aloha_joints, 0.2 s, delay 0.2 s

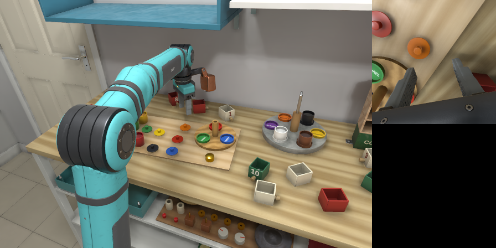R joints 11 11 87 0 81 49, 761 -138 89, 0 -1 -100, 87 49 0, 57. Camera -154 -244 641, 82 10 -57, 8 -100 -6
[0.192, 0.198, 1.524, -0.007, 1.414, 0.864, 0.52]

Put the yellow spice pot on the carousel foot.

[0.019, 0.201, 1.512, 0.000, 1.421, 0.937, 0.52]
